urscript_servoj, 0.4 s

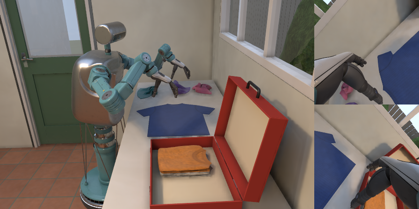R joints 77 66 -38 132 -110 100 -126, 453 -284 266, 0 0 -100, 100 0 0, 96, tips 15 -12 123, 21 106 124, 4 106 125. L joints 68 30 -35 115 39 -111 45, 544 185 222, 0 0 -100, -100 0 0, 96, tips 15 12 123, 21 -106 124, 4 -106 125. Torso joints 239. Base. Camera 515 -1589 749, -7 92 -38, 100 6 -5
servoj([1.3494, 1.1501, -0.6642, 2.3124, -1.9127, 1.7366, -2.1932]) # right
rq_move(0) # right
set_thumb([0.015, -0.012, 0.123]) # right
set_index([0.021, 0.106, 0.124]) # right
set_middle([0.004, 0.106, 0.125]) # right
servoj([1.1932, 0.5235, -0.6099, 2.0134, 0.6808, -1.9439, 0.7936]) # left
rq_move(0) # left
set_thumb([0.015, 0.012, 0.123]) # left
set_index([0.021, -0.106, 0.124]) # left
set_middle([0.004, -0.106, 0.125]) # left
set_torso([0.239])
set_base([0.000, 0.000, 0.0000])

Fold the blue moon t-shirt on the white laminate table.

servoj([1.3460, 1.1573, -0.6612, 2.3144, -1.9094, 1.7318, -2.1949]) # right
servoj([1.1937, 0.5217, -0.6114, 2.0167, 0.6797, -1.9468, 0.7963]) # left
set_base([0.029, 0.029, -0.0199])
